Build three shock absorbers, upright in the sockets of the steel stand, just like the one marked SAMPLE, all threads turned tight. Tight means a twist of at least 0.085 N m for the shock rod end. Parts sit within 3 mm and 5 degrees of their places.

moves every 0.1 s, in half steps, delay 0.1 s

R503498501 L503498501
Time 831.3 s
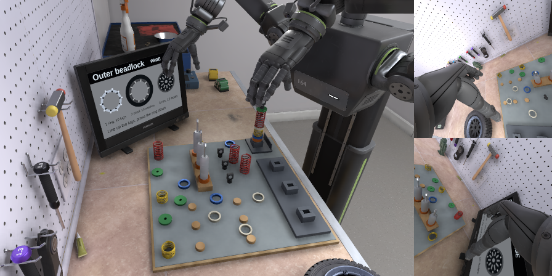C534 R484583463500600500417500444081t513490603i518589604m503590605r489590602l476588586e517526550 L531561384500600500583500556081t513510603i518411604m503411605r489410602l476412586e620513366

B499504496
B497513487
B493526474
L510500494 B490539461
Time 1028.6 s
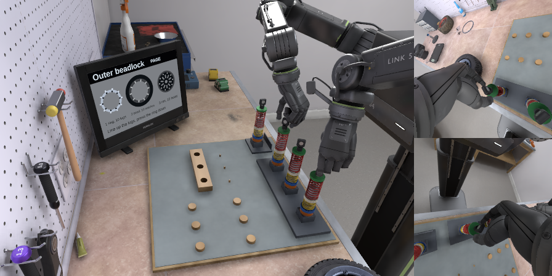C534 R555600424478596517576528441016t512519605i513559605m506536562r492534555l482533550e554543500 L564600377510596526538472588017t513481604i513441605m505463562r492467556l482467550e601516329

Rt500506500i500493501 Lt500495500i500507500
R503500503i500491500 Li500509500
R503500503500502500500t500505500i500493500 Lt500496500i500504500
Ri501495499 L501498502500502500500t499500500i499500500
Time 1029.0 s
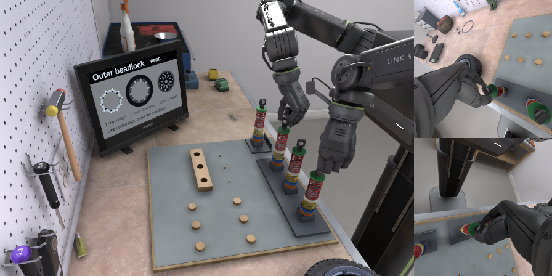C534 R555600424479596517576528441010t512523605i512554606m506536562r492534555l482533550e554543500 L564600377510596526538472588011t513478605i513446605m505463562r492467556l482467550e601516329

Rt501510497i502489497m500501499r500500499l500500499 Lt500493498i501506498m500500499r500500499
R502500499500506500500t502517494i503483494m500500497r500500497l501500498 L501500502500506500500t501486496i502513496m500500497r500500497l500500498
R502500499501524502500t502519493i503481493e506488504 L501500502500524500500t502483495i503517494l501500498
R502498499501550502500t502520493i503480492m500500497l501500498 L501500502500550500500m500500497
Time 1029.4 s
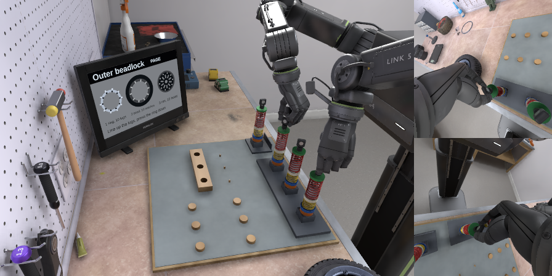C534 R555601424480596519571528436008t512525604i513553606m506536559r492534553l483533548e554542501 L563601377512596525544472585008t513476604i513447605m505463560r492467553l482467548e601516328

R499498498501588502500i503481493m500500497r500500498l501500498e522468521 L499498503500588500500t501483495i502517494m500500497r500500498l501499498e522520463
R497498499501618502500t502519494r500500498 L500498504501618502500r500500498
R496498500498638501500m500500497r500500498l500500498e536444520 L500498504501638502500i503516494m500500497r500500498l500500498
R497498499498646501500 L500498506501646502500r500500498l500500498e529566423
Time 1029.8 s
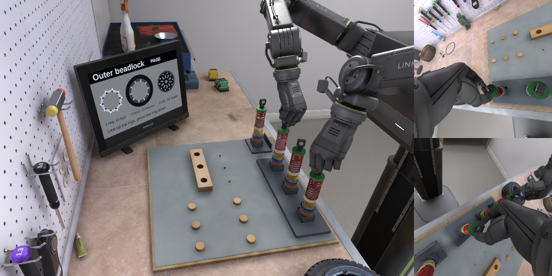C534 R555601424492596528528529408008t512524605i513553606m506536556r492534551l483533546e559536504 L563600377524596516582472550008t513475604i513447605m506463557r492467551l482466546e605520321

R496498502498648501500t504520493m500500497r500500498l500500498 L502500506499648503500
R496498502500650500500 L502500506499648503500m500500498r500500498l500500498
R497498503500650500500e539418458 L504498505499648503500
R498498505501650502500m500501499r500501498l500501499 L504498505501650502500
